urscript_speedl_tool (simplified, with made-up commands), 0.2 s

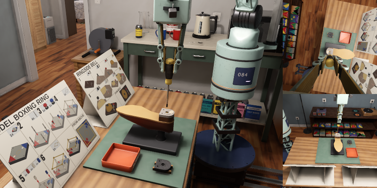R 109 323 918, 0 100 0, -97 0 25, 32. Base. Camera 1505, 0 43 90, 100 -1 0

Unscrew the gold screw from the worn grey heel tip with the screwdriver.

speedl(in_tool([0.012, -0.010, 0.033, -0.03, 0.02, 0.34]), a=5)
rq_move(255)
set_base([0.000, 0.000, 0.00])
